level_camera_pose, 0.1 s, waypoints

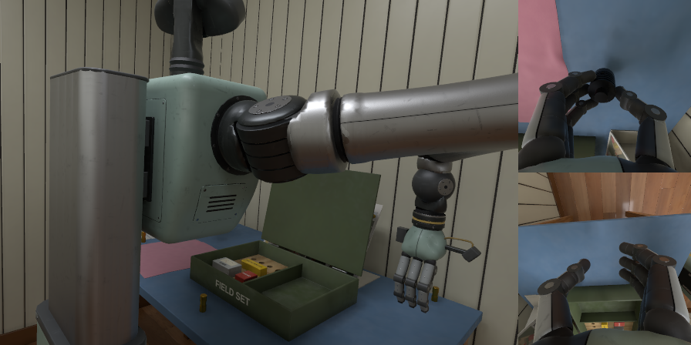R 353 303 659, 0 100 1, -71 1 -70, 43, tips 0 -31 145, 23 30 146, 0 30 147, -23 30 147. L -138 388 1423, 1 100 0, 71 -1 70, 34, tips 0 23 144, 23 -21 146, 0 -29 147, -23 -16 144. Base. Camera 1266, 1 11 99, 100 -7 0
R588576415500600501429501430043t500500500i500500500m500500500r500500500 L465597606501600500571499570034t500500500i500500500m500500500r500500500 B500500500

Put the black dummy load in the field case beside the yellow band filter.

R588576415499600501428500430044 L466591605501600500571499570019t500493498i500503499m500510497r500497501
